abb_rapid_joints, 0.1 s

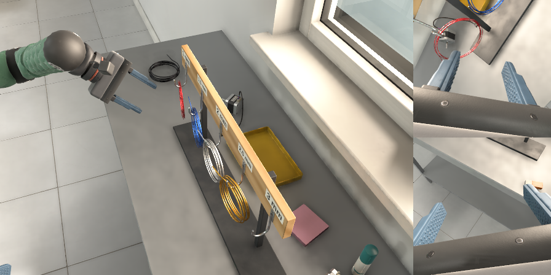R joints 47 32 -12 130 -110 99 -2, 670 -174 222, 52 59 -62, 82 -54 17, 110. L joints 57 52 -37 120 -134 89 -14, 810 319 158, 74 -1 -67, -58 -51 -64, 60. Torso joints 463. Base. Camera 906 -415 755, 6 70 -72, 100 -8 0
T_ROB_R: MoveAbsJ [47.1,32.4,-11.7,130.3,-109.9,98.9,-2.2], vmax, fine, tool0;
T_ROB_R: g_MoveTo 110.0;
T_ROB_L: MoveAbsJ [56.8,52.3,-36.9,119.6,-134.1,88.8,-14.4], vmax, fine, tool0;
T_ROB_L: g_MoveTo 60.2;
Set_torso [462.6];
Set_base [0.0,0.0,0.0];

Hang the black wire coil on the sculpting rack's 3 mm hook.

T_ROB_R: MoveAbsJ [47.0,32.4,-11.8,130.3,-110.0,98.8,-2.2], vmax, fine, tool0;
T_ROB_L: MoveAbsJ [51.7,56.0,-30.8,119.0,-132.5,89.4,-3.5], vmax, fine, tool0;
Set_torso [463.8];
